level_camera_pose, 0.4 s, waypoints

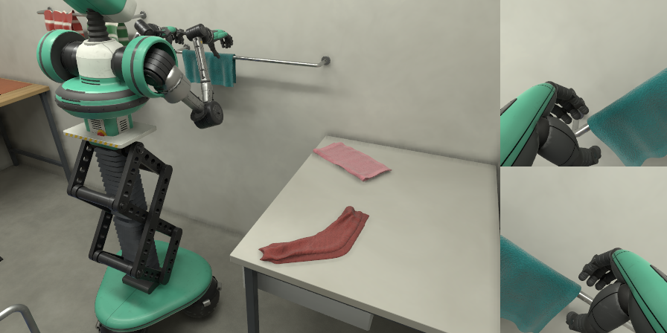R -143 385 1708, 25 85 46, 40 -52 75, 48, tips 15 16 125, 21 78 125, 4 78 125, -12 79 122, -28 81 109. L -353 384 1815, 24 85 47, -40 53 -75, 48, tips 15 -15 124, 21 -78 125, 4 -78 125, -13 -78 122, -27 -81 109. Base. Camera 976, -2 50 87, 100 4 0
R464596677525585546540448575048t500500500i500500500m500500500r500500500l500500500 L412596704524585547460553425048t500500500i500500500m500500500r500500500l500500500 B500500500

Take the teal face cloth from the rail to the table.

R468598685525585546540448575048t500499500r500499500 L416597712524585547460553425048i500501500
